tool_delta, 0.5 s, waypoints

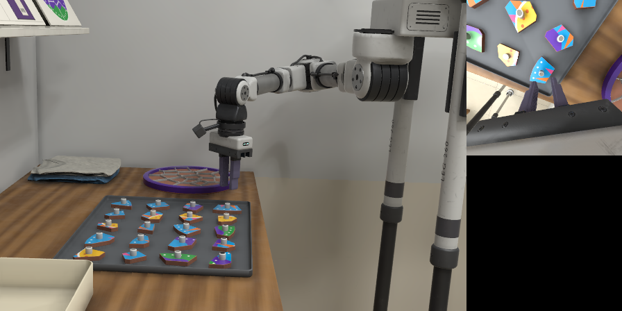R 4 370 1465, 0 100 0, -64 0 77, 26. Base. Camera 1184, 1 20 98, 100 -4 0

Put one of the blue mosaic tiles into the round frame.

R508495516500501493500
